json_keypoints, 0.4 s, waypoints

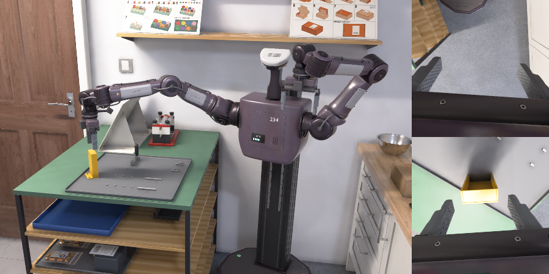R 486 -678 158, 0 0 -100, 53 85 0, 78. L 259 164 384, 0 0 -100, 0 100 0, 110. Base. Camera 1738 558 779, -83 -44 -33, -48 88 2
{"right": {"points": [485.9, -677.6, 277.7, 459.6, -719.3, 157.9, 512.0, -636.4, 157.6]}, "left": {"points": [259.6, 164.1, 504.0, 259.4, 229.1, 384.0, 259.3, 99.1, 384.0]}, "base": [0.0, 0.0, 0.000]}

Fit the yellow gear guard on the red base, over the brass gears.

{"right": {"points": [487.1, -679.8, 229.0, 459.4, -720.7, 109.1, 513.9, -639.1, 108.9]}, "left": {"points": [259.7, 163.9, 504.0, 259.5, 228.9, 384.0, 259.4, 98.9, 384.0]}, "base": [0.1, 0.0, 0.000]}
